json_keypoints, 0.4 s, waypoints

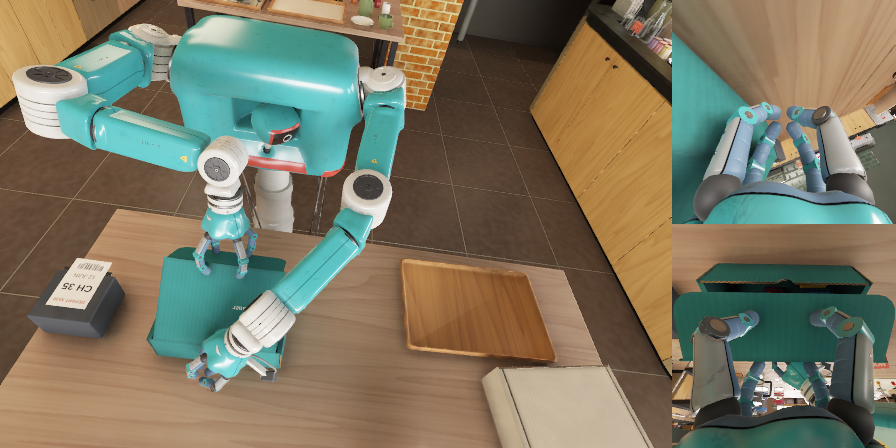R 456 -4 1028, 27 1 -96, 66 73 19, 74, tips 0 -43 123, 44 0 123, 0 44 123, -43 0 123. L 635 -13 911, 20 -55 -81, 88 46 -10, 13, tips 0 13 123, 13 0 123, 0 -13 123, -13 0 123. Base. Camera 857 166 1636, -66 5 -75, -8 99 13
{"right": {"points": [423.0, -5.0, 1143.3, 424.7, -38.3, 1018.8, 486.6, 29.9, 1036.8], "thumb": [0.0, -43.3, 123.0], "index": [44.0, 0.0, 122.8], "middle": [0.0, 43.9, 123.2], "ring": [-42.9, 0.0, 122.7]}, "left": {"points": [610.8, 52.8, 1007.8, 649.4, -5.7, 909.0, 620.0, -21.1, 912.2], "thumb": [0.0, 13.5, 123.3], "index": [13.5, 0.0, 122.9], "middle": [0.0, -13.3, 123.2], "ring": [-13.2, 0.0, 123.1]}, "base": [0.0, 0.0, 0.000]}

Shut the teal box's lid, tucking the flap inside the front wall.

{"right": {"points": [428.7, -4.6, 1113.7, 440.0, -37.7, 989.8, 499.9, 30.3, 1012.3], "thumb": [0.0, -43.0, 123.0], "index": [43.9, 0.0, 122.9], "middle": [0.0, 43.4, 123.3], "ring": [-43.2, 0.0, 122.7]}, "left": {"points": [611.4, 53.1, 1007.3, 650.1, -5.4, 908.5, 620.4, -20.9, 911.8], "thumb": [0.0, 13.1, 123.4], "index": [13.8, 0.0, 123.1], "middle": [0.0, -13.4, 123.3], "ring": [-13.7, 0.0, 122.7]}, "base": [-0.1, 0.0, 0.000]}
